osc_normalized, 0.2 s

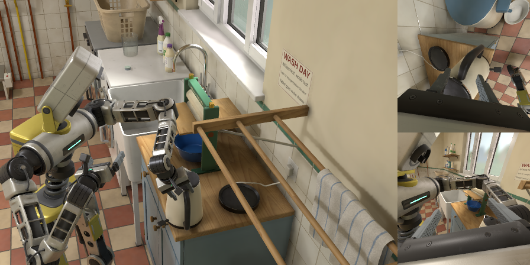R 308 -67 427, -27 96 -7, 90 27 35, 110. L 501 122 209, 21 43 -88, -73 -53 -44, 60. Camera 1100 -1025 1337, -36 76 -55, 89 45 3

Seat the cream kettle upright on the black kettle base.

[0.000, 0.000, 0.000, 0.000, 0.000, 0.000, -1.00, 0.026, 0.072, -0.121, 0.000, 0.000, 0.000, -0.09]
